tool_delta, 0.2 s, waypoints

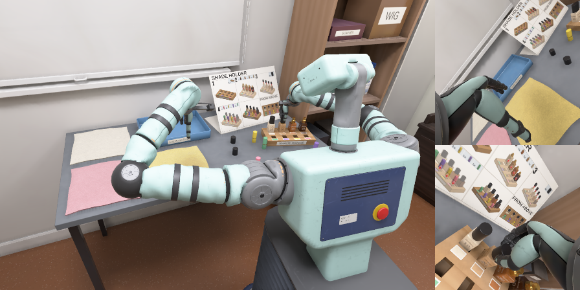R 351 596 1135, 3 100 0, -11 0 99, 18, tips 13 21 104, 18 52 105, 3 52 105. L -93 476 794, 0 100 0, 25 0 -97, 81, tips 13 10 103, 18 -89 104, 3 -89 105. Base. Camera 707, 2 56 83, 100 -4 0

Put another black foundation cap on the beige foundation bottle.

R500501502500500500486t501513497i499493498m500496499 L500500500 B500500500
